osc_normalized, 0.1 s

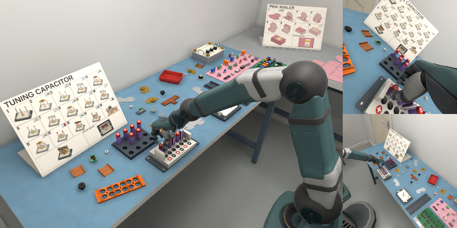R 596 -56 79, 0 3 -100, 99 -17 0, 13, tips 15 27 125, 15 67 125, 7 43 69. Base. Camera 183 582 797, 40 -69 -60, -85 -52 3

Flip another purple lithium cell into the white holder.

[0.036, -0.010, 0.063, 0.000, 0.000, 0.000, 0.74, 0.000, 0.000, 0.000, 0.000, 0.000, 0.000, 0.000, 0.000, 0.000, 0.000, 0.000, 0.000]
